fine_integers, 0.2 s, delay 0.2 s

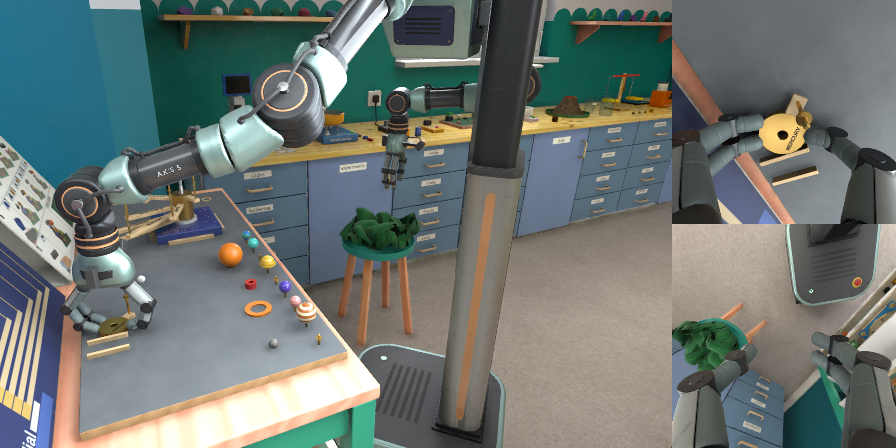R 175 -254 46, 0 -4 -100, 13 99 -3, 60, tips 0 -39 146, 12 38 146, -12 38 146. L 423 609 15, 1 0 -100, -93 -37 -1, 38, tips 0 28 130, 12 -27 131, -12 -28 131. Base. Camera -139 1081 477, 33 -86 -39, -93 -36 1
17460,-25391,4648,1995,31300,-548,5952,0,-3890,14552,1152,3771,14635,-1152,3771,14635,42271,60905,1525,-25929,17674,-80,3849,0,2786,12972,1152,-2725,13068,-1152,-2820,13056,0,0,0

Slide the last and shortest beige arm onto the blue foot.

17482,-25361,4653,1995,31299,-535,5982,0,-3874,14561,1152,3826,14649,-1151,3826,14649,42314,60784,3578,-25975,17613,-70,2355,0,1038,12107,1151,-1537,12605,-1152,-1501,12568,-3,-13,1
